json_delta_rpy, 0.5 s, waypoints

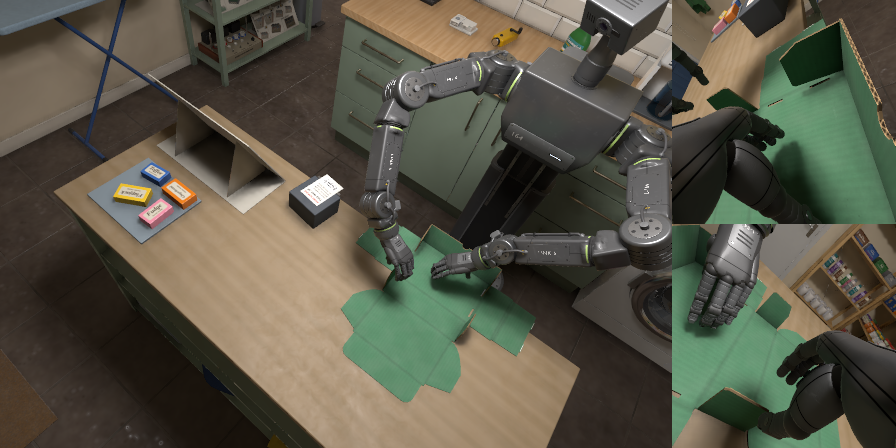R 586 -109 943, 6 10 -99, 13 99 11, 39, tips 13 13 105, 17 65 105, 3 65 105, -10 65 102, -24 68 92. L 452 11 882, -4 8 -100, -46 88 9, 81, tips 12 10 103, 18 -88 105, 3 -89 106, -10 -89 102, -24 -87 86. Base. Camera 1210 35 1918, -51 -30 -81, -63 77 12

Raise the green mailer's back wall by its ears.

{"right": {"position": {"x": 0.0, "y": -6.3, "z": -15.9}, "rotation": {"roll": -2.4, "pitch": 0.6, "yaw": 4.0}, "thumb": {"thumb_x": 0.4, "thumb_y": -0.1, "thumb_z": -0.1}, "index": {"index_x": 0.5, "index_y": -0.1, "index_z": 0.0}, "middle": {"middle_x": 0.0, "middle_y": -0.5, "middle_z": 0.0}, "ring": {"ring_x": 0.0, "ring_y": -0.1, "ring_z": 0.0}, "little": {"little_x": 0.4, "little_y": 0.6, "little_z": 0.4}}, "left": {"position": {"x": 4.8, "y": -5.9, "z": 2.8}, "rotation": {"roll": 0.0, "pitch": 0.2, "yaw": -4.4}, "thumb": {"thumb_x": 0.0, "thumb_y": 0.2, "thumb_z": 0.5}, "index": {"index_x": 0.0, "index_y": -0.5, "index_z": 0.0}, "middle": {"middle_x": 0.2, "middle_y": 0.2, "middle_z": 0.1}, "ring": {"ring_x": 0.0, "ring_y": 0.3, "ring_z": 0.0}, "little": {"little_x": -0.4, "little_y": -0.1, "little_z": -0.2}}, "base": {"forward": -0.1, "left": 0.2, "turn_left": 0.0}}
